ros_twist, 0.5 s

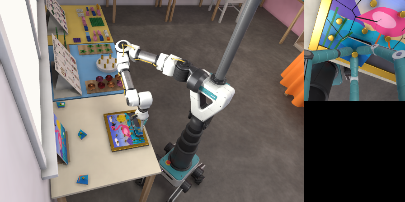R 297 -247 62, 0 0 -100, -58 -81 0, 8, tips 0 -10 199, 10 5 199, -8 5 199. Base. Camera 1061 311 1328, -58 -39 -72, -67 72 16

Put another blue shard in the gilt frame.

twist: {linear: {x: -0.003, y: -0.001, z: -0.028}, angular: {x: -0.01, y: 0.00, z: 0.03}}
gripper: {position: 0.000}
thumb: {thumb_x: 0.000, thumb_y: 0.000, thumb_z: 0.000}
index: {index_x: 0.000, index_y: 0.000, index_z: 0.000}
middle: {middle_x: 0.000, middle_y: 0.000, middle_z: 0.000}
cmd_vel: {linear: {x: 0.000, y: 0.000}, angular: {z: 0.000}}
